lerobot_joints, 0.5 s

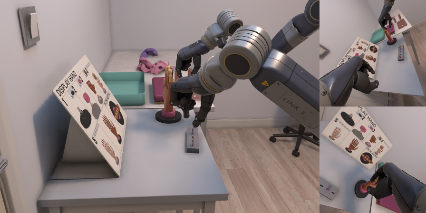R joints 23 46 -61 109 13 -94 30, 505 -67 205, 15 -13 -98, 95 28 10, 7, tips 15 31 124, 15 62 126, 6 44 74, -10 40 66, -22 39 60. L joints 94 46 -65 114 83 -85 -35, 397 302 222, 15 -13 -98, -74 64 -20, 11, tips 15 -28 124, 15 -66 126, 6 -44 74, -10 -40 66, -21 -39 59. Torso joints 598. Base. Camera 273 883 494, 30 -87 -38, -94 -33 0
{"right_j1.pos": 22.6, "right_j2.pos": 45.5, "right_j3.pos": -61.0, "right_j4.pos": 108.8, "right_j5.pos": 13.2, "right_j6.pos": -94.3, "right_j7.pos": 29.9, "right_grip.pos": 7, "right_thumb_x.pos": 15.5, "right_thumb_y.pos": 30.8, "right_thumb_z.pos": 124.2, "right_index_x.pos": 15.4, "right_index_y.pos": 62.2, "right_index_z.pos": 125.8, "right_middle_x.pos": 6.0, "right_middle_y.pos": 43.6, "right_middle_z.pos": 74.3, "right_ring_x.pos": -9.9, "right_ring_y.pos": 40.1, "right_ring_z.pos": 66.0, "right_little_x.pos": -21.6, "right_little_y.pos": 39.3, "right_little_z.pos": 59.6, "left_j1.pos": 93.9, "left_j2.pos": 46.0, "left_j3.pos": -64.9, "left_j4.pos": 114.1, "left_j5.pos": 82.8, "left_j6.pos": -85.2, "left_j7.pos": -34.7, "left_grip.pos": 12, "left_thumb_x.pos": 15.1, "left_thumb_y.pos": -28.3, "left_thumb_z.pos": 123.9, "left_index_x.pos": 15.3, "left_index_y.pos": -65.5, "left_index_z.pos": 125.6, "left_middle_x.pos": 6.2, "left_middle_y.pos": -43.5, "left_middle_z.pos": 74.1, "left_ring_x.pos": -9.8, "left_ring_y.pos": -40.1, "left_ring_z.pos": 66.0, "left_little_x.pos": -21.5, "left_little_y.pos": -39.0, "left_little_z.pos": 59.3, "t1.pos": 598.4, "forward.pos": 0.0, "left.pos": 0.0, "turn_left.pos": 0.0}

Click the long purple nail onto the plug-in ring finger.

{"right_j1.pos": 16.9, "right_j2.pos": 31.9, "right_j3.pos": -73.4, "right_j4.pos": 103.5, "right_j5.pos": -7.7, "right_j6.pos": -90.0, "right_j7.pos": 46.8, "right_grip.pos": 8, "right_thumb_x.pos": 14.8, "right_thumb_y.pos": 31.2, "right_thumb_z.pos": 125.0, "right_index_x.pos": 15.2, "right_index_y.pos": 62.1, "right_index_z.pos": 125.8, "right_middle_x.pos": 5.9, "right_middle_y.pos": 43.7, "right_middle_z.pos": 73.8, "right_ring_x.pos": -10.0, "right_ring_y.pos": 39.9, "right_ring_z.pos": 65.5, "right_little_x.pos": -21.4, "right_little_y.pos": 39.3, "right_little_z.pos": 59.7, "left_j1.pos": 94.0, "left_j2.pos": 45.8, "left_j3.pos": -65.1, "left_j4.pos": 114.0, "left_j5.pos": 82.7, "left_j6.pos": -85.1, "left_j7.pos": -34.9, "left_grip.pos": 12, "left_thumb_x.pos": 15.2, "left_thumb_y.pos": -28.2, "left_thumb_z.pos": 124.0, "left_index_x.pos": 15.7, "left_index_y.pos": -65.4, "left_index_z.pos": 125.5, "left_middle_x.pos": 5.7, "left_middle_y.pos": -43.5, "left_middle_z.pos": 73.4, "left_ring_x.pos": -9.8, "left_ring_y.pos": -40.1, "left_ring_z.pos": 66.0, "left_little_x.pos": -21.3, "left_little_y.pos": -38.9, "left_little_z.pos": 59.4, "t1.pos": 599.6, "forward.pos": 0.1, "left.pos": 0.1, "turn_left.pos": 0.0}
